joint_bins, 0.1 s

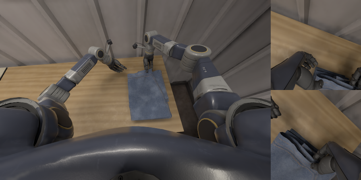R joints 4 75 -95 30 92 -88 21, 526 -89 928, -78 -7 -62, 62 6 -78, 3, tips 15 35 126, 22 53 126, 4 53 127, -13 47 122, -28 49 109. L joints 43 52 -78 78 66 -68 86, 541 92 946, -15 -81 -56, -58 -39 72, 47, tips 15 -16 124, 21 -78 125, 4 -78 125, -13 -79 122, -28 -80 109. Torso joints 685. Base. Head 0 66. Camera 94 1 1522, 41 0 -91, 0 -100 0

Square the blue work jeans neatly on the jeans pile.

126 128 128 124 128 128 126 0 128 128 128 128 128 128 128 128 128 128 128 128 128 128 128 128 128 128 128 128 128 128 125 128 128 128 128 128 128 128 128 128 128 128 128 128 128 128 128 128 128 128 128 128
